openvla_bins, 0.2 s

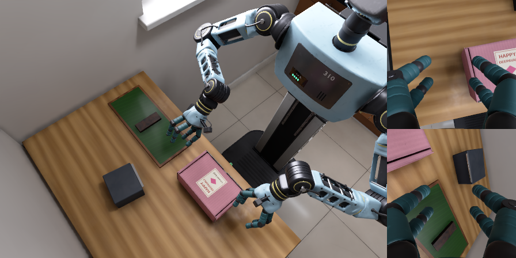R -52 33 1010, -58 72 37, -69 -20 -70, 58, tips 19 -37 131, 19 37 131, -19 37 131, -19 -37 131. L 167 265 886, -55 61 57, -47 -79 39, 57, tips 18 37 132, 19 -36 131, -19 -37 131, -19 36 131. Base. Camera 1079, 4 -46 -89

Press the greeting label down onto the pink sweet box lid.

128 128 128 128 128 128 133 128 128 128 128 128 128 128 128 128 128 128 128 128 128 128 128 128 128 130 128 128 128 128 128 128 128 128 128 128 128 128 128 128 128
